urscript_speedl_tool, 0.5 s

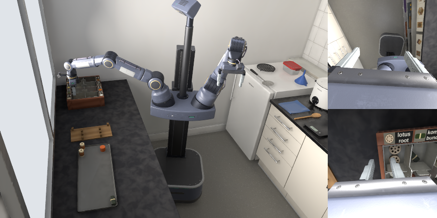R -612 1101 1820, 0 100 0, -29 0 96, 39. L 394 731 1364, 0 100 0, -100 0 2, 110. Base. Camera 1248, 3 56 83, 100 -5 0

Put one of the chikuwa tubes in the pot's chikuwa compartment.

speedl(in_tool([-0.007, -0.289, 0.024, 0.01, 0.00, 0.02]), a=5) # right
rq_move(175) # right
speedl(in_tool([0.002, -0.001, 0.001, 0.00, 0.00, 0.00]), a=5) # left
rq_move(0) # left
set_base([0.000, 0.000, 0.000])
